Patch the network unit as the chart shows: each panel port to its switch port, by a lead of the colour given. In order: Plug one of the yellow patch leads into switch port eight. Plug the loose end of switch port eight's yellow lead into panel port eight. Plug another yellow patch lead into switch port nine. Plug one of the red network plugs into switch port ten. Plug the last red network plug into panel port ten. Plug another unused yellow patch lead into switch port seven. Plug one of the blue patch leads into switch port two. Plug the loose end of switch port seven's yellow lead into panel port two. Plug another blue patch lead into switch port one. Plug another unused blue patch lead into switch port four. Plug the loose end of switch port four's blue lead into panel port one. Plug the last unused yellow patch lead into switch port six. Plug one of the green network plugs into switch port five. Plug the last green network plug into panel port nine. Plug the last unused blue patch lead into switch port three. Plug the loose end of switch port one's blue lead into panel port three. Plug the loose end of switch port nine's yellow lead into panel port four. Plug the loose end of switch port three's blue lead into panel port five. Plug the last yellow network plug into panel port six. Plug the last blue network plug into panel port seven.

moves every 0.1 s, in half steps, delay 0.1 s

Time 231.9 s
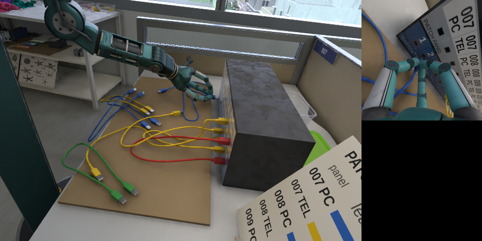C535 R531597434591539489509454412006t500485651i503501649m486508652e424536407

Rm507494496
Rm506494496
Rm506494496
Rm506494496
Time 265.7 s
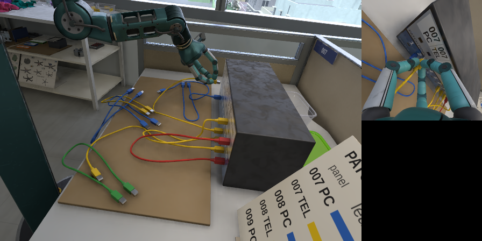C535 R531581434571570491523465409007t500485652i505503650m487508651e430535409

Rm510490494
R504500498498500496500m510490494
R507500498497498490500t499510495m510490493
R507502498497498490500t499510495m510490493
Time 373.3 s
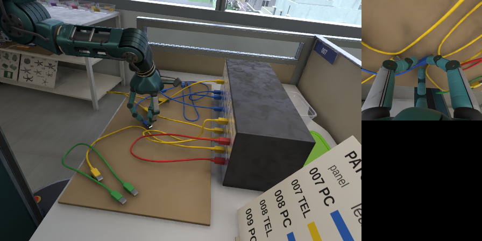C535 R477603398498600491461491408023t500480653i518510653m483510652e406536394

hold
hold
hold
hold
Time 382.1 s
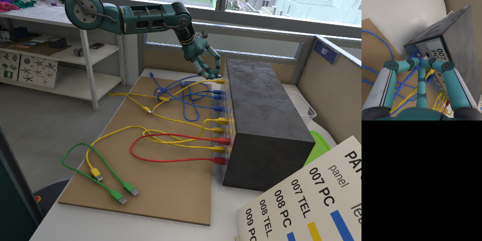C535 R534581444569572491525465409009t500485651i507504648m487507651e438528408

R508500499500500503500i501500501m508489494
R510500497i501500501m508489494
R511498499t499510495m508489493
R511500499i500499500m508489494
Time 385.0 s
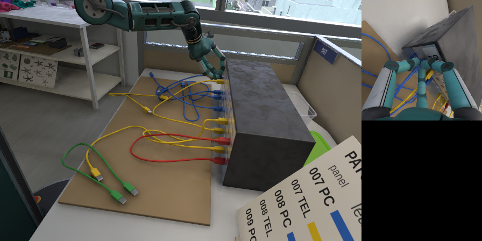C535 R538581444566575491526467409007t500485651i505503647m487507651e444525409

Rt499512493m513485490
Rt499513493m513485490
Rt499514492i498499499m513485490
Rt499514492m513485490
Rt499513493i499499500m513485490
Rt499510495m511490493
R503502500t500503499i499500500m503496498
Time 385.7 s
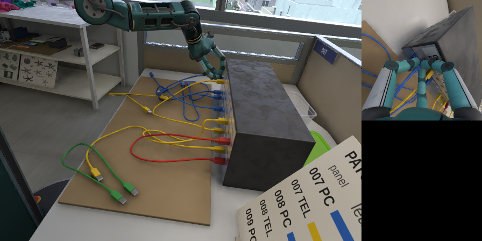C535 R538581444566575491526467409007t500486651i505503647m487507651e444525409

R500502500t500499500i501500500m499500500
R493504502499498492500t500499500i501501500
R488508503497498485500i502501500m499500500
R483510502498500480500
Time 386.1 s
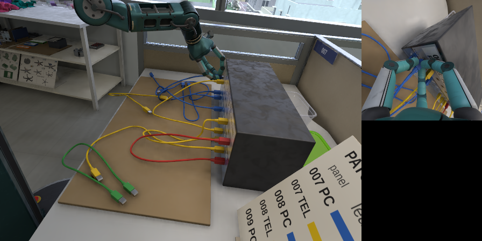C535 R538581444568573492526466410010t500483651i506503647m485508652e442526409

R482508501498500480500i499500500m501499499
R482510501498498480500t500501499
R483510502498498483500
R490508500499500489500t500501500
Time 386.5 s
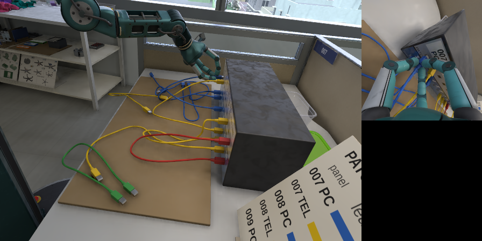C535 R534583444578562491521461410011t500484651i508505648m486508651e434530407

Ri497498498
hold
Rt500499502i505503503m499501502
Rt500502502i506504504m501500502
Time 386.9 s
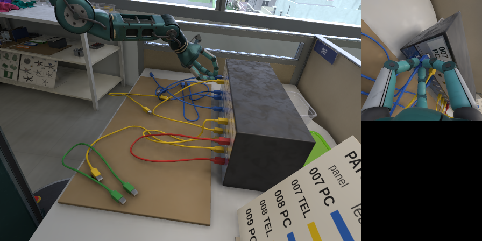C535 R533583444581558491519459411011t500485651i508505649m486508651e431531406

Rt500503501
Rt500505500m504498500
Rt500506500m504497500
Rt500505500m504497500
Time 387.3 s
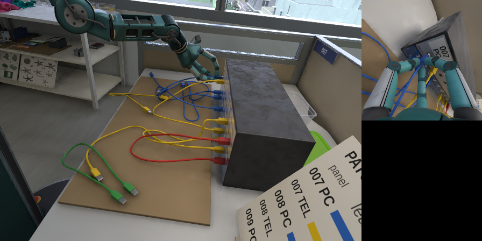C535 R533583444581558491519459411013t500487653i514508652m487507653e431531406

Rt500501499i499499499m501499499
Rt500506496i492496496m507496495
Rt500511493i486492492m514492491
Rt500513493i485492492m515491491
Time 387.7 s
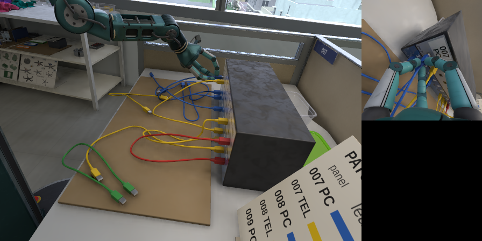C535 R533583444581558491519459411009t500489653i513508652m489506652e431531406

Rt500511495i487493494m513492493
Rt500512494i486492492m514492491
Rt500513493i485491491m516491490
Rt500514492i484491490m517490489
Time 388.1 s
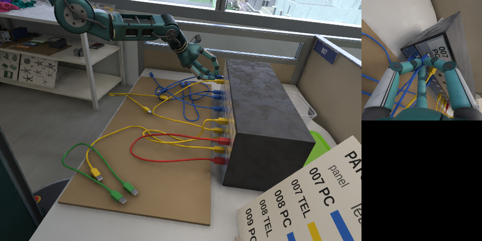C535 R533583444581558491519459411007t500490652i512507651m490506652e431531406

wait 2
R502504501
R504504501
R507504501
R511502499
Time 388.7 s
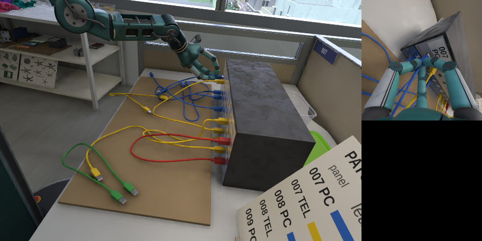C535 R533583445581558491519459411007t500490652i512507651m490506652e431531406

R514502498
R518502499
R521502499
R522500497
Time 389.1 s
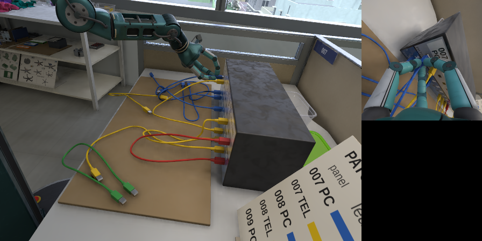C535 R534583445581558491519459411007t500490652i511507651m490506652e433530407

R525500497
hold
hold
hold
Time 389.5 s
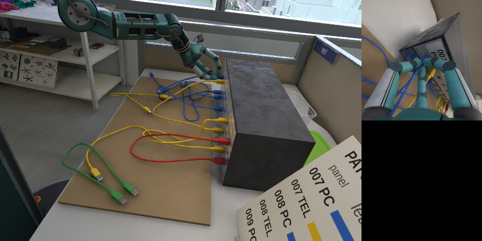C535 R535583445581559491519459411006t500490652i511506650m490506652e434530407

hold
R508502499
R503504500
R498504499
R497504500
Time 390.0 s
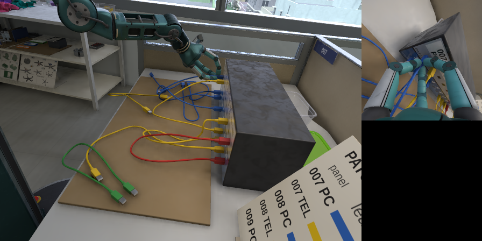C535 R535583445581558491519459411006t500490652i511507651m490506652e433530407

R497504500t500509495i489494494m512493493
Rt500499499i498499499m502499498
Rt500493500i503502501m495503500
Rt500492501i504502502m495503501
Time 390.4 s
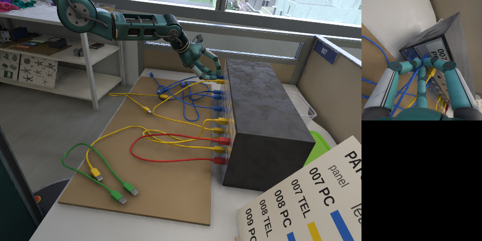C535 R535583445581558491519459411008t500489652i512507651m489506652e433530407

Rt500493501i504503502m495503501
R500502500t500497501
R497500500t500500499i502501501m499501500
R493496499t500498500i504502501m497502500
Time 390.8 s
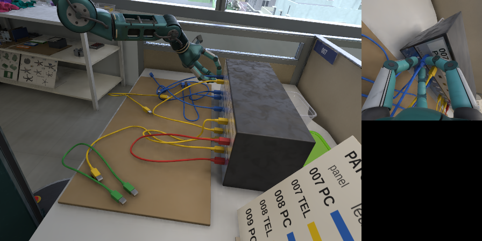C535 R534583445581558491519459411020t500481653i516509653m485509652e433530407

R484490500i503502500
R478480503i501501499m497502500
R472460503
R471446505m499500500
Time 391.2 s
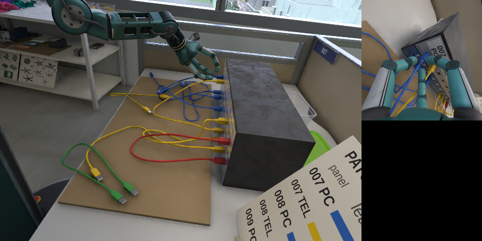C535 R531580445581559491519460411025t500480653i518511653m482511652e430531406

R478450503m501500500
R488464503
R496480502
R500492500
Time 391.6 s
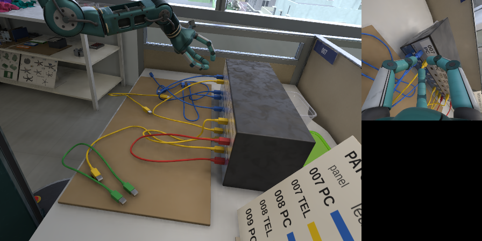C535 R526571446581558491519460411025t500480653i518510652m482510652e425533404

hold
hold
hold
R477502494502508504500
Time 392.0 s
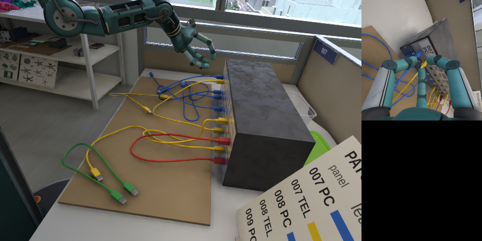C535 R527570445581559491519459411025t500480653i518510652m482510652e425533404

R449504488504516508500
R419506480506526512500
R399510473509536515500
R391518470509542515500
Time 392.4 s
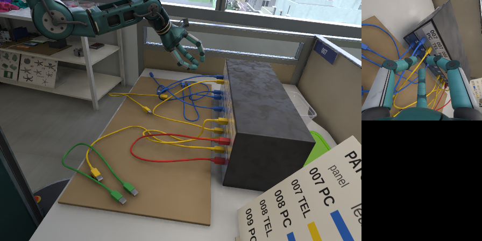C535 R514571442574564482509464407025t500479653i518510652m482510652e418534402

R392528469508542516500
R398538468508542516500
R402548466506544515500
R403552464507544513500
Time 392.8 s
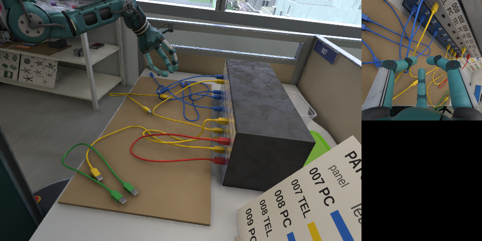C535 R491578434558574465483469406025t500479653i518510652m482510652e406536395

R408552465506542512500
R424544471505536509500
R442534477504528508500
R461522485503518505500
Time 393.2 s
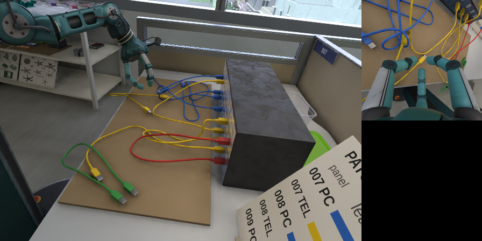C535 R472588427541579454460470413025t500479653i518510652m482510652e400535388

R481512492500510503500
R492506497
hold
hold
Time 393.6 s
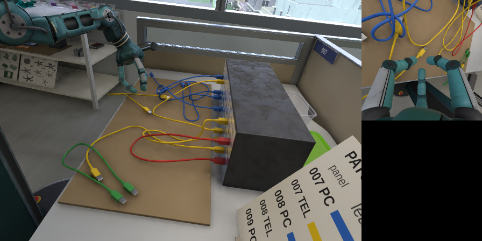C535 R468591425536580452455470416025t500479653i518510652m482510652e399535386

hold
hold
hold
hold
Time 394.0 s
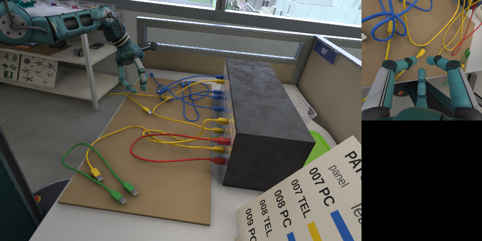C535 R468591425536580452455470416025t500479653i518510652m482510652e399535386

hold
hold
R511524476502488501500
R523546455503480502500
R523554455503486502500
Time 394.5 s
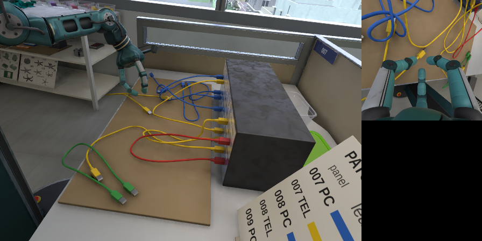C535 R470594422538581454460470413025t500479653i518510652m482510652e398535385

R519548472503494500500
R514542486
R508536493
R502520497
